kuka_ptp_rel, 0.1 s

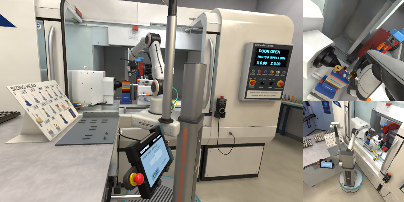R joints 31 18 85 -29 47 16, 647 -382 1188, 4 -3 -100, 65 -76 4, 11, tips 24 42 155, 25 85 157, 9 64 88, -14 61 79, -31 59 72. Torso joints 581. Base. Camera -393 911 1273, 49 -85 -20, -86 -51 4

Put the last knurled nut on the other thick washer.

PTP_REL {A1 0.06, A2 -0.09, A3 0.48, A4 0.21, A5 -0.70, A6 0.31}
GRIP(0.0)
